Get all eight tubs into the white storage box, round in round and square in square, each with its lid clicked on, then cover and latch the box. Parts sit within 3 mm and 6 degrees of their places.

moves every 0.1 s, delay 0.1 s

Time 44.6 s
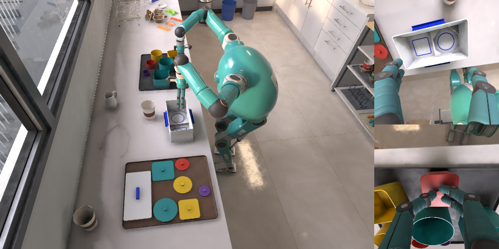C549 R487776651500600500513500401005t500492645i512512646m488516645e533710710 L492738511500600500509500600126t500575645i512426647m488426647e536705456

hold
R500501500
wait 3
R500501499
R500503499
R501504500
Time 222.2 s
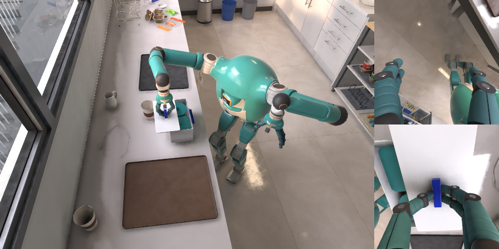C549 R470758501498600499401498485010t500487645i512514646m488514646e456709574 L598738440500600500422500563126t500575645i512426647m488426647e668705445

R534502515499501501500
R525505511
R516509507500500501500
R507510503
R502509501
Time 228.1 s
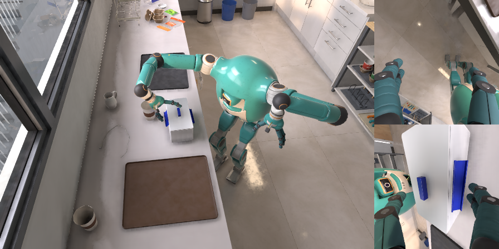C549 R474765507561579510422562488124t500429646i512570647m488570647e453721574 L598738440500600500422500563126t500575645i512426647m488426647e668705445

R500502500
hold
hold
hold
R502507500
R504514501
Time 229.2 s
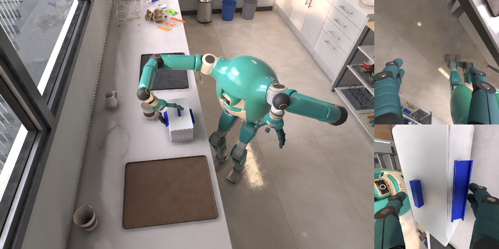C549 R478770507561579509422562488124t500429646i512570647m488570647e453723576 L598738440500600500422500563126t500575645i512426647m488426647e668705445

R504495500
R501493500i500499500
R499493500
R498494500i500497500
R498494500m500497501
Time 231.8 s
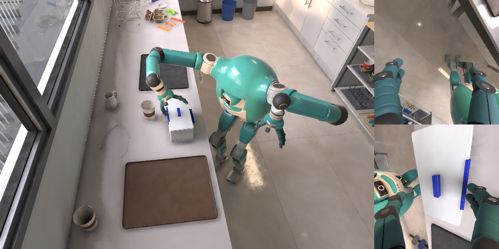C549 R482755508540591507410540486122t500429646i512568647m488568647e454713578 L598738440500600500422500563126t500575645i512426647m488426647e668704445

R509501501497500518500
R510502501497500518500
R511502502498500518500
R511502502498500518500
R512502502497500518500
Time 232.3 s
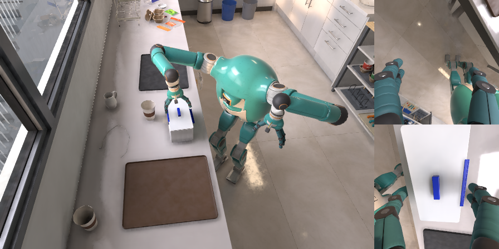C549 R486757509506600501401507484124t500429646i512570647m488570647e456708577 L598738440500600500422500563126t500575645i512426647m488426647e668705445

R514502503497500518500
R515503503498500519500
R515504503498500519500
R514505502497500518500
R513506502497500518500e513488469
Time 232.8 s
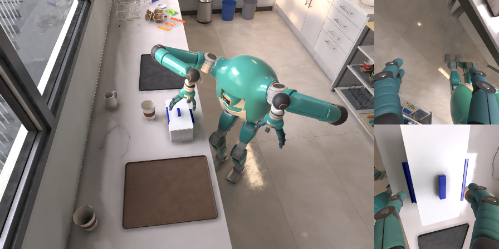C549 R493758510471596496405471485124t500429646i512570647m488570647e459703567 L598738440500600500422500563126t500575645i512426647m488426647e668705445

R513509502498500518500e518482466
R512511502498500517500e523479465
R509512501498500514500e521484469
R505512501498501510500e515492476
R502509501e510496487
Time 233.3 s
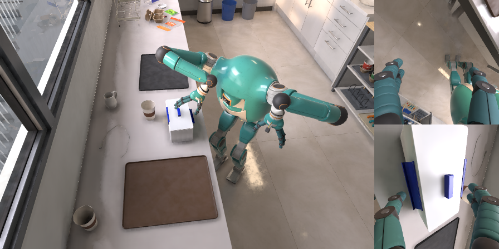C549 R499762511443581491420442487124t500429646i512570647m488570647e468695550 L598738440500600500422500563126t500575645i512426647m488426647e668705445

R501505500500500501500e505495496
Re502496500
hold
hold
hold
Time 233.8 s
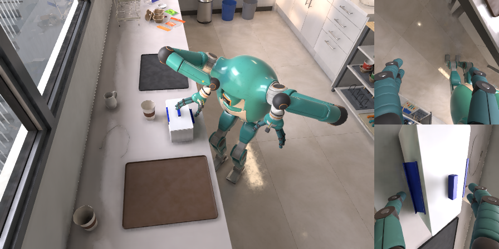C549 R499765511439579490422438488124t500429646i512570647m488570647e471693546 L598738440500600500422500563126t500575645i512426647m488426647e668705445

R499507500e502499498
R498513500e504496497
R496512500e502498499
R493507499
R491503499
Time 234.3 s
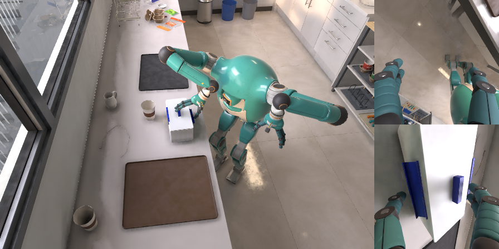C549 R497770511439579491422439488124t500429646i512570647m488570647e472692546 L598738440500600500422500563126t500575645i512426647m488426647e668705445

R492500499
R494497499
R496494499
R499494500
R502495500
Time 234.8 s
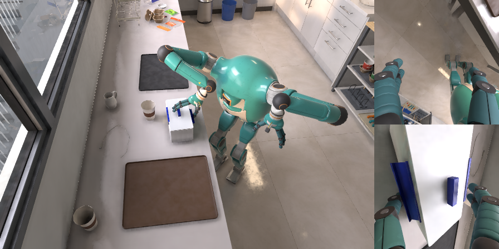C549 R495768510439579491422439488125t500427645i512570647m488570647e470692549 L598738440500600500422500563126t500575645i512426647m488426647e668705445

R503494500
R503494500t500502501
R503493501t500503501
R503492501
R502490500
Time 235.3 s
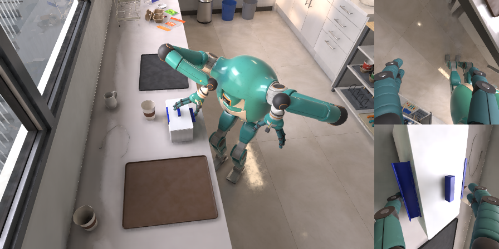C549 R496765511439579490422439488125t500427645i512570647m488570647e471690549 L598738440500600500422500563126t500575645i512426647m488426647e668705445

R500489500t500503501
R498488500
R496488499
R495490499t500502500
R494493499t500501500
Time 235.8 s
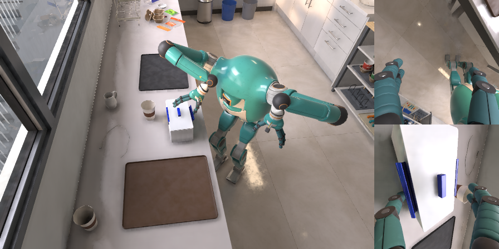C549 R495758510439579491422439488123t500430646i512570647m488570647e471687553 L598738440500600500422500563126t500575645i512426647m488426647e668705445

R494495499t500499500
R494497499t500499500
hold
R499500500
hold
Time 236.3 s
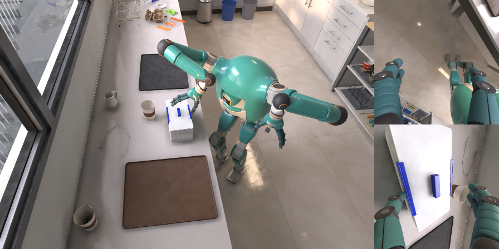C549 R493757510439579491422439488124t500429646i512570647m488570647e470687556 L598738440500600500422500563126t500575645i512426647m488426647e668705445

hold
R500491502501500493500
R500481504502500486500
R496476505502500483500e490498539
R492475506503500482500e491501539
R490475506503499481500e491505538
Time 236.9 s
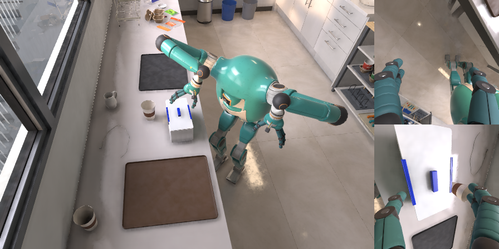C549 R492747512460591494410459486124t500429646i512570647m488570647e466687571 L598738440500600500422500563126t500575645i512426647m488426647e668705445

R489475506503499481500
R489474506503500482500
R489476506503500483500
R490480505502500485500
R492484504502500488500
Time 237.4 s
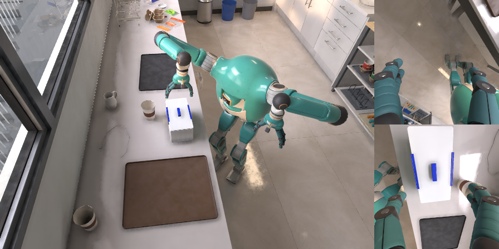C549 R486735516492600499402492484124t500429646i512570647m488570647e463691584 L598738440500600500422500563126t500575645i512426647m488426647e668705445

R495489502501500492500
R498495501501501496500
hold
R500500500
hold
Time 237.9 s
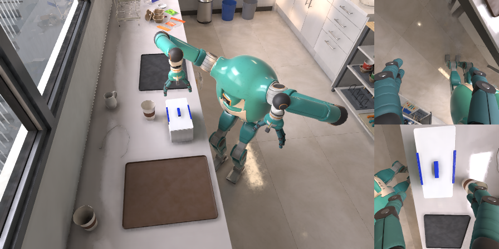C549 R485732516500600500401500485124t500429646i512570647m488570647e462691585 L598738440500600500422500563126t500575645i512426647m488426647e668705445

hold
hold
hold
hold
hold
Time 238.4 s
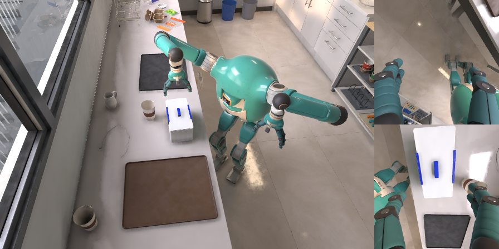C549 R485732516500600500401500485124t500429646i512570647m488570647e462691585 L598738440500600500422500563126t500575645i512426647m488426647e668705445

hold
hold
hold
hold
hold
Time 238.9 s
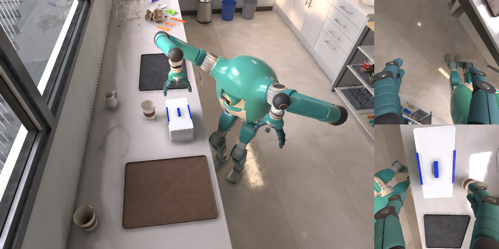C549 R485732516500600500401500485124t500429646i512570647m488570647e462691585 L598738440500600500422500563126t500575645i512426647m488426647e668705445

done
